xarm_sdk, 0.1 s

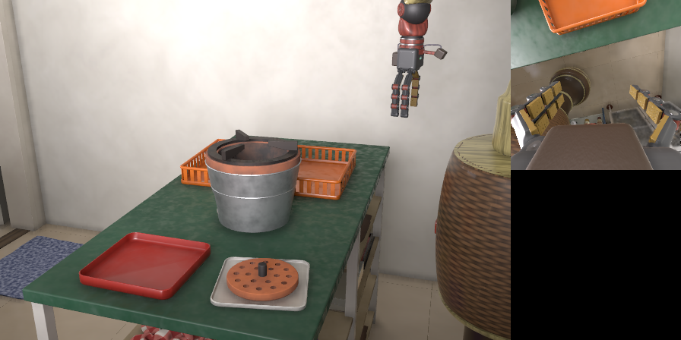R 385 -367 244, 0 0 -100, 0 -100 0, 132. Base. Camera -14 1166 611, 48 -82 -33, -87 -50 -2
arm.set_servo_cartesian([385.5, -367.2, 243.7, -179.9, 0.2, 0.0])
arm.set_gripper_position(850)
base.move(0.0, 0.0, 0.0)

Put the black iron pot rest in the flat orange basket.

arm.set_servo_cartesian([385.4, -367.1, 243.7, -179.9, 0.2, 0.0])
base.move(21.8, 1.2, 0.0)
